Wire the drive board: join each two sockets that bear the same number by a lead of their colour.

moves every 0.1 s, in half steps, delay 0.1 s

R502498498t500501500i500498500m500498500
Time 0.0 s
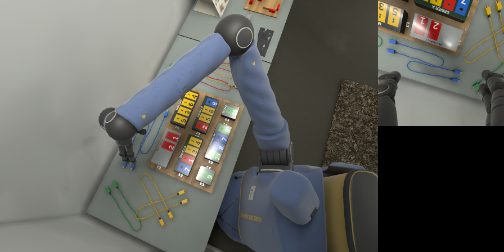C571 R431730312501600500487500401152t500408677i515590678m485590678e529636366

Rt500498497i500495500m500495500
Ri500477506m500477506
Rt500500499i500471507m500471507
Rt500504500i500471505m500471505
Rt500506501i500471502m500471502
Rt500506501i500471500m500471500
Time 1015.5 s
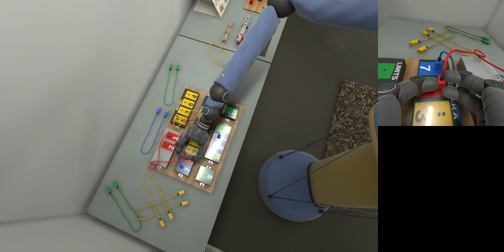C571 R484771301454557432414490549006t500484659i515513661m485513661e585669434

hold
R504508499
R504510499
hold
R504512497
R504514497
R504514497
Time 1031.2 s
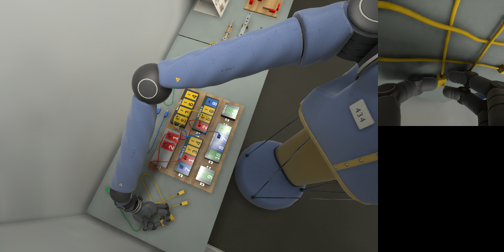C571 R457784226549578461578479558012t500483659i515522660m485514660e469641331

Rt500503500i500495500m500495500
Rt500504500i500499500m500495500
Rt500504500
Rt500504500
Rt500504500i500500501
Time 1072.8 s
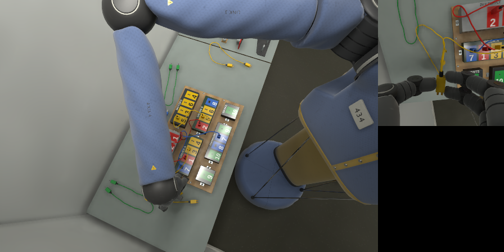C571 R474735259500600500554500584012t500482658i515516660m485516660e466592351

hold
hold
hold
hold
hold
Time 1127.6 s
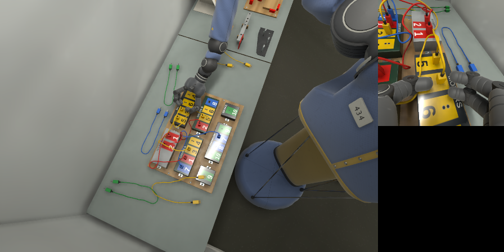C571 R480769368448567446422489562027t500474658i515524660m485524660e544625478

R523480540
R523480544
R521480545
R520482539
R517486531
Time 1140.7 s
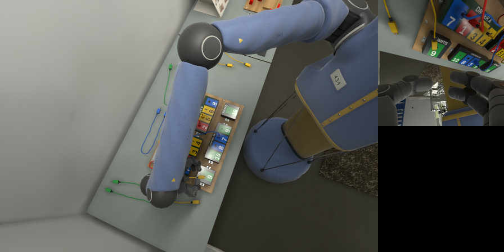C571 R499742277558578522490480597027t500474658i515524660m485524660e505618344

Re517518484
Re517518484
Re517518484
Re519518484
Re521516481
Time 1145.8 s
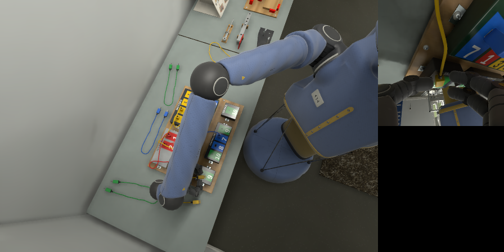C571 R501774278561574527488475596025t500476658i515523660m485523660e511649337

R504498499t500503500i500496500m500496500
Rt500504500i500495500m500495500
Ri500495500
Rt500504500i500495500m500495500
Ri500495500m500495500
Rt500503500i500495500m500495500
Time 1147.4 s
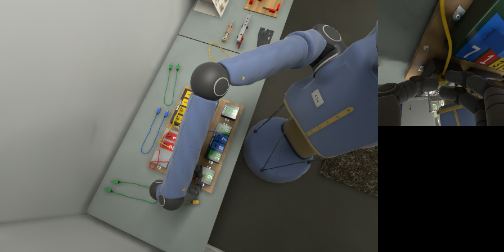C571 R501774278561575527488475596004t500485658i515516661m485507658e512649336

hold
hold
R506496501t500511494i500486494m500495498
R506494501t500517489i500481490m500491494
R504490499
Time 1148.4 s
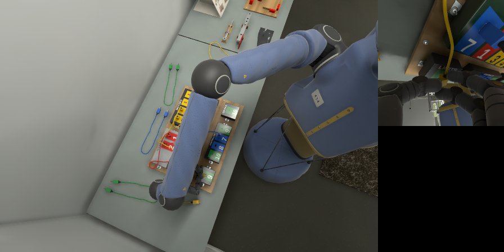C571 R501770278561575527488475596000t500490656i515519664m485500655e512646337

R504462499
R504460499
R504474499
hold
hold
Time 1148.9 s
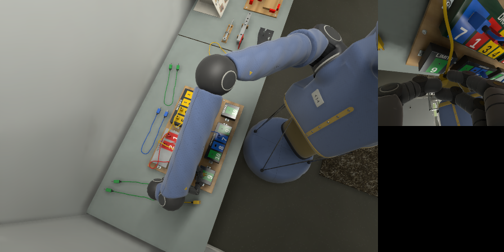C571 R502762278561575527488475596000t500490656i515519664m485500655e515640337

R502498500
hold
R506484509496500503500
R511458526490496510500
R514442538483494518500
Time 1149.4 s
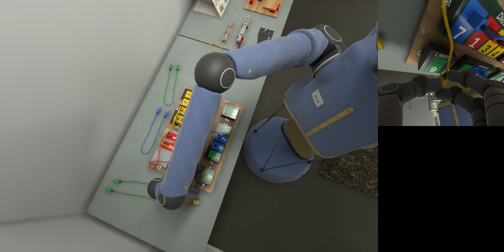C571 R502761279560576526488476596000t500490656i515519664m485500655e515639338

R514444538476490523500
R511456534475488526500
R509460533473486528500
R508462537470484535500
R507462544466482542500
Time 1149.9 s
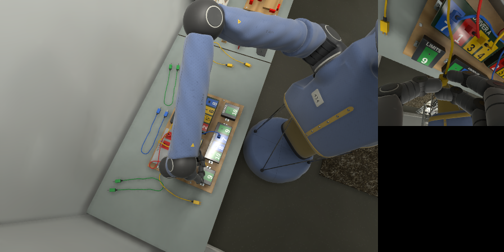C571 R503750289539591513480494598000t500490656i515519664m485500655e507627373

R508468547466480544500
R506474548468478545500
R503482546470478545500e525472621
R501488547473478546500e526480615
R500494549473478548500e522490610
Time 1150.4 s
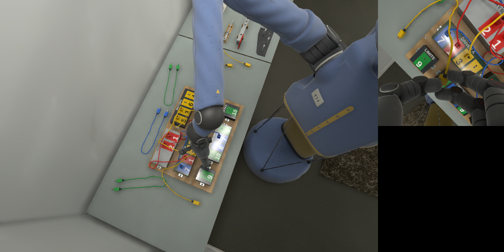C571 R502744301501599488461511591000t500490656i515519664m485500655e510616410

R498500549475480550500
R496508550478480551500
R495518548480480551500e494546583
R494526542484482550500e476572574
R494534540486484550500e459602570
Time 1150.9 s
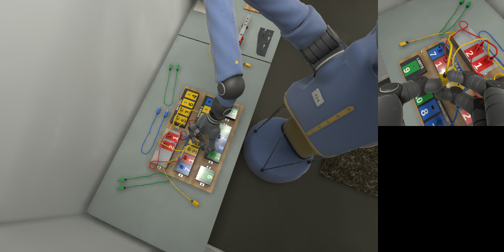C571 R500746313464586465440507579000t500490656i515519664m485500655e513618435

R493540536486486550500e457608558
R493548536488488549500
R493556534490490543500
R492560530493494534500e476630572
R491554524496498519500e487624574
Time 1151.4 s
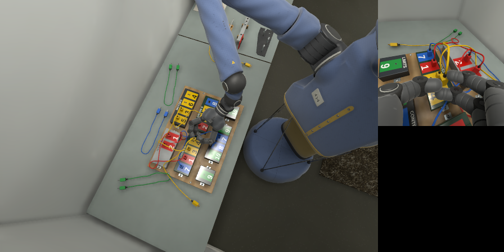C571 R497757322439562450431490572000t500490656i515519664m485500655e504643448

R495540517e497614574
R499518506
R502506502
hold
hold
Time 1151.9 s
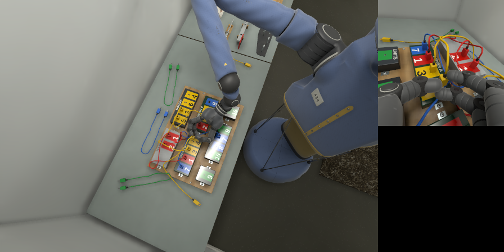C571 R495765325436557449431487572000t500490656i515519664m485500655e501662458

R504496497500500502500
hold
R504498497
hold
R501498494498498500500
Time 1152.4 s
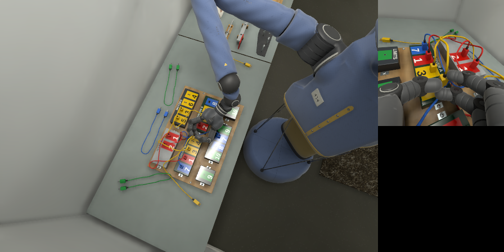C571 R495765325435557449432486572000t500490656i515519664m485500655e501663458

R498498490496498503500
R498500490
R500504488
R502506489
R503508495
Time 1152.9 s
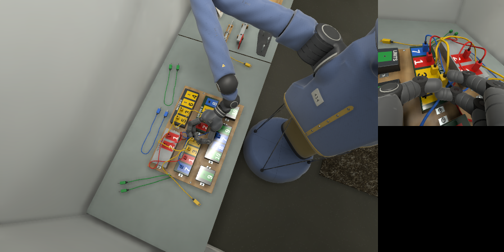C571 R494766323435555448431487571000t500490656i515519664m485500655e501667460

R504506501
R505506503
hold
hold
hold
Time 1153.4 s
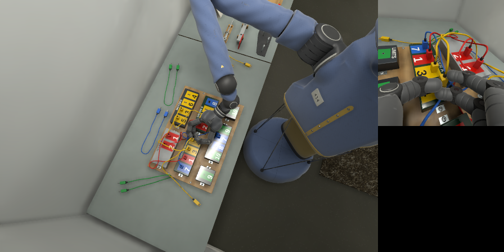C571 R494768323435555448431486571000t500490656i515519664m485500655e501670461

hold
R508498500
R511500502498500498500
hold
hold
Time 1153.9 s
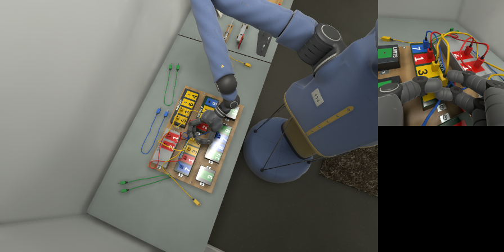C571 R495768324436556447431488571000t500490656i515519664m485500655e501671462

hold
R503500495
R501502496
hold
R502502498
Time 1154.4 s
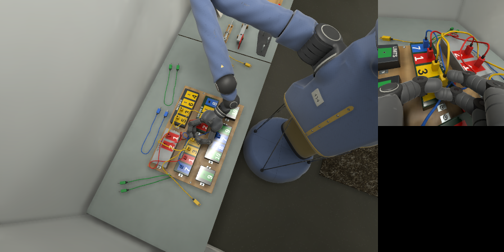C571 R495769324436556447431487571000t500490656i515519664m485500655e501672463

hold
R503502495
R503502495
R503502495
hold
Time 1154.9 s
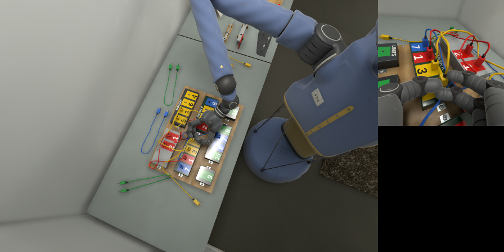C571 R495770324436556448431487571000t500491656i515519664m485500655e501672463

hold
R503502495
R503504495
hold
R503506495
hold
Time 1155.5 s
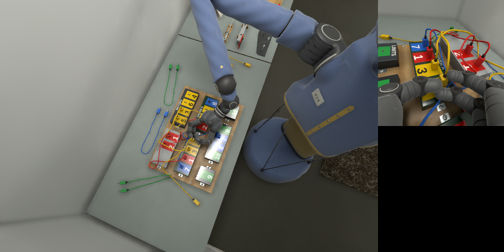C571 R495770324436556448431487571000t500491655i515519664m485500655e501673463

hold
hold
R505502493498502502500
R505496493500502502500
R502494491
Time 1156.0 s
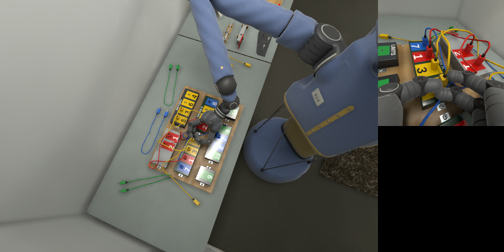C571 R495770324435556449432486572000t500491655i515519664m485500655e500672461

R503492493
hold
hold
hold
R503500495
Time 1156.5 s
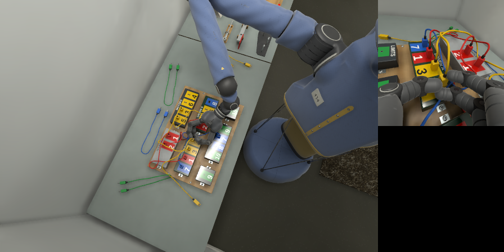C571 R494770323435556449432486572000t500491655i515519664m485500655e500670459

R503502495
R505502497
R505504497
Re502512510
hold
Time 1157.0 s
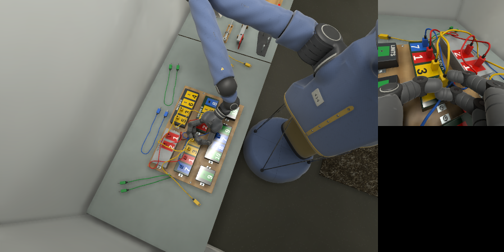C571 R494770323435556449432486572000t500491655i515519664m485500655e499671459

hold
hold
R505504497
R505506497496500499500
hold
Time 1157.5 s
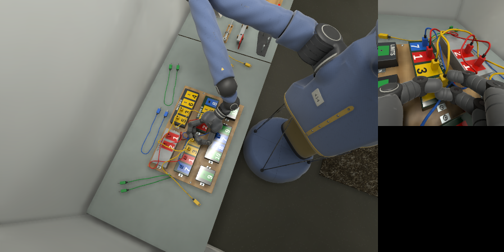C571 R495770323435556449432486572000t500491655i515519664m485500655e499670458

R505504497
hold
hold
R507506494500500498500
R507506494504502497500
R507506493506502499500
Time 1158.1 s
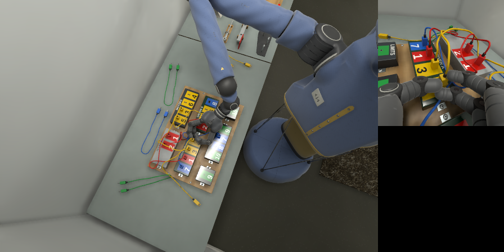C571 R495771324435557449432487572000t500491655i515519664m485500655e499670458

R505506493508504498500e485486454
R505506497507504496500
R505506497507504496500e488492462
hold
hold
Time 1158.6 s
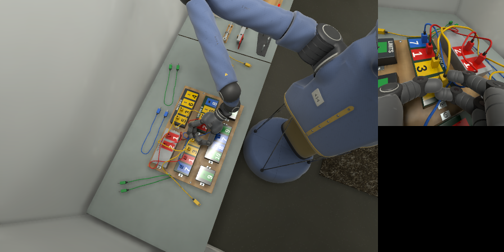C571 R495771324435561455433483573000t500491655i515519664m485500655e496662445

hold
hold
hold
R504502497
R504504497
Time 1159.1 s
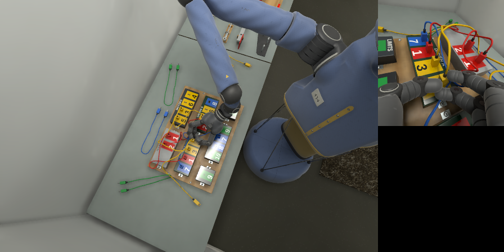C571 R495772324435562456434482573000t500491655i515519664m485500655e496661443

R504506497
R504508497
hold
hold
R503508495
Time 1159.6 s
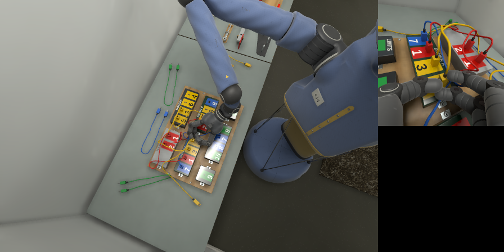C571 R495772324435562456434482573000t500491655i515519664m485500655e495662443

hold
R505510497
R505512497
hold
hold
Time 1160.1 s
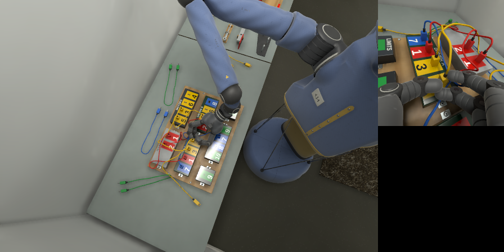C571 R495772324435561456434482573000t500491655i515520664m485500655e495662443

R503512495
R503514495
hold
hold
R505518495
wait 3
R504514497
R504512497
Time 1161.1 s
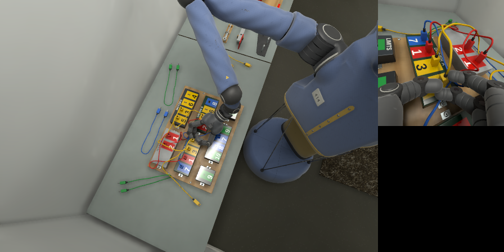C571 R495772324434561456434481573000t500492654i515520664m485500654e495663442

R505510497
R505508497
R505506497
R504504497
R504502497
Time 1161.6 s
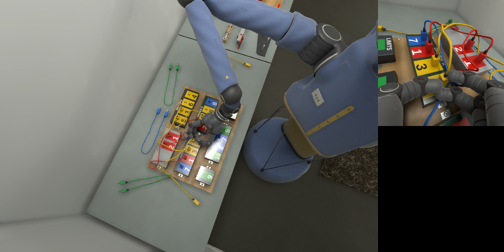C571 R495772324435562456434482573000t500491654i515520664m485500654e495662442

R504500497
R504498497
R504496497
R504494497
R504492497
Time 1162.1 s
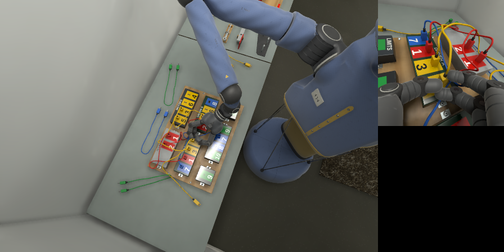C571 R495772324435562456434482573000t500491655i515520664m485500655e496662443

R504492497
hold
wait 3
R506496499
R504498499
R504500499
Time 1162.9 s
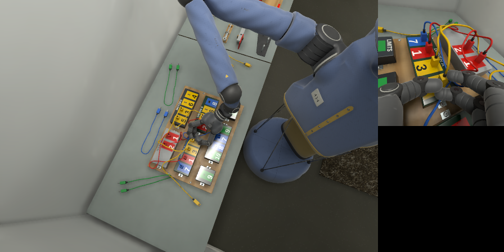C571 R495772324435562456434483573000t500491655i515519665m485500655e496662443

hold
hold
Rt500511493i500478486m500496498
Rt500500499i500488491m500507502
Rt500488503i500500495m500518505
Rt500483505i500505496m500522505
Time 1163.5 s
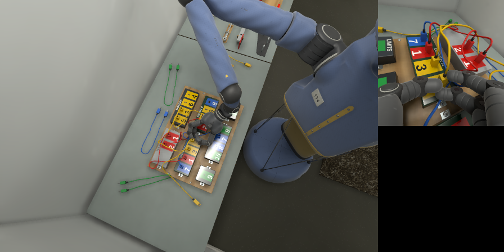C571 R495772324435562456434483573000t500490655i515519664m485502655e496662444

Rt500482505i500507496m500523504
Rt500491501m500518502
Ri500503500m500513501
Rt500501499i500500501
Rm500501500
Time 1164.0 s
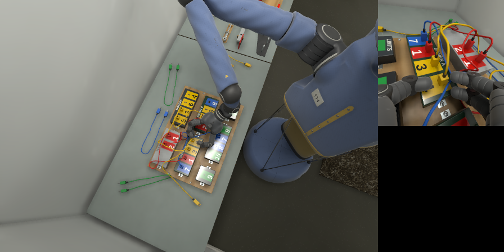C571 R495772324435562456434483573032t500473659i515525660m485530660e496663444

Rm500495500
Rm500493500
Rm500493500
Rm500494499
hold
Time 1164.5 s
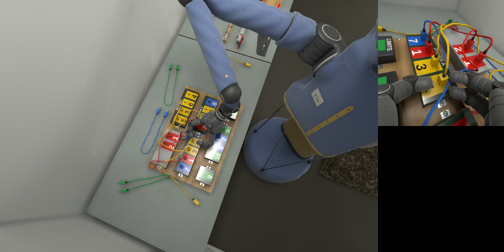C571 R495772324435562456434483573028t500474659i515524660m485525660e496663444

Rm500497499
hold
R504496497m500499500
R502478491499498494500
R500458488498496488500m500501500
R497444486497494484500
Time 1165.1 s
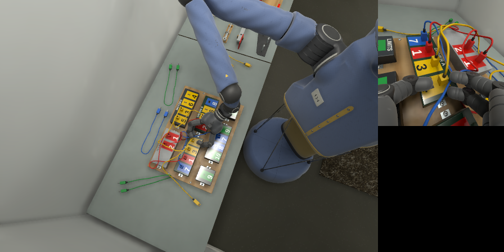C571 R495771323436563455433484572026t500474659i515524660m485522660e496662445

R497442486496492482500m500502501e536486576
R497442484494492481500m500502500e537484572
R497444484494492481500e534490565
R495444485496492482500m500501500
R495444487496492482500
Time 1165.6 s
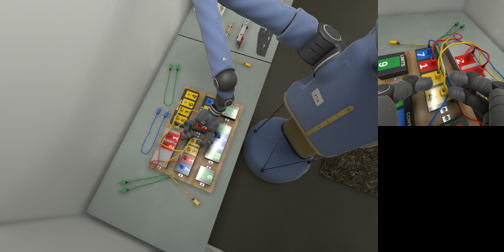C571 R494757320449570450428497569027t500474659i515524660m485524660e504655460

R497444486496492482500
R495444487496494482500
R495444487496494482500e521494532
R495444485494492483500e522492528
R497444486494492483500
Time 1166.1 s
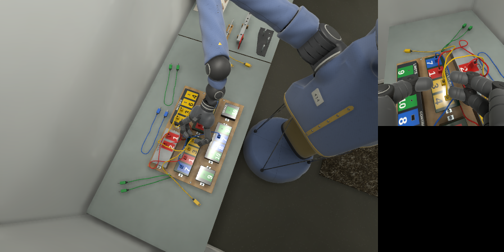C571 R492743316464576445424510564027t500474659i515524660m485524660e509652468

R495444487496492482500
R495446487496492480500
R495448485496494482500
R498464490498496488500
hold
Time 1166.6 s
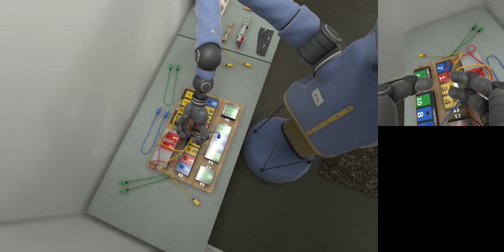C571 R491730313480578441423525559027t500474659i515524660m485524660e512650471

hold
hold
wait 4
R502500498
hold
hold
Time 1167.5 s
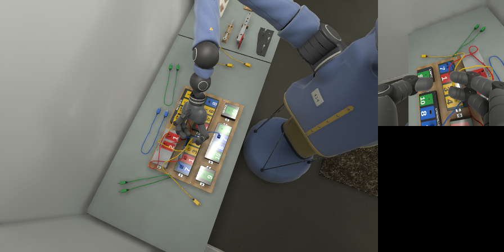C571 R491728312482578440423527558027t500474659i515524660m485524660e512649471

R504496499
B499498497
B494492488
B487482474
B480472461
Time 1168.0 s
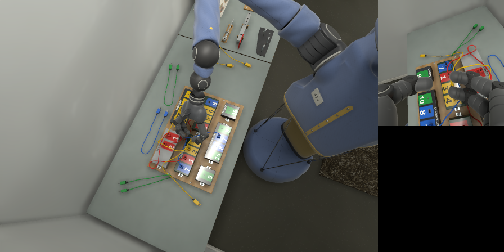C571 R490729316482579441424527559027t500474659i515524660m485524660e514649475

B475464449
B470459439
B467456434
B466455433
B466456434
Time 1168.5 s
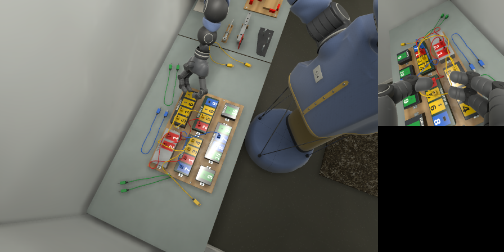C571 R492728372471578445436527572027t500474659i515524660m485524660e545650523

B470459439
B475466450
B481474461
B488484476
hold
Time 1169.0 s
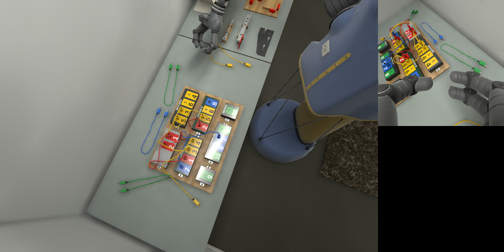C571 R505728428461578451451527583027t500474659i515524660m485524660e586649565

hold
hold
hold
hold
hold
